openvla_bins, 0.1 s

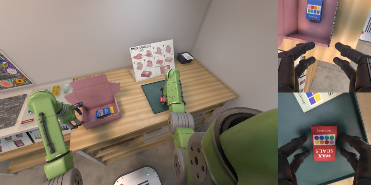R 206 56 874, 0 64 77, -14 76 -63, 71, tips 18 -44 147, 18 43 147, -18 43 147, -18 -42 147. L -348 154 630, 4 48 88, 48 76 -44, 40, tips 18 28 146, 18 -28 147, -18 -28 146, -18 28 147. Base. Head -19 50. Camera 1544, 0 -64 -77

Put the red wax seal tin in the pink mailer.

128 128 128 128 128 128 127 128 130 128 128 127 128 128 127 128 128 129 128 128 128 128 128 128 128 83 128 128 128 128 128 128 128 128 128 128 128 128 128 128 128 128 128
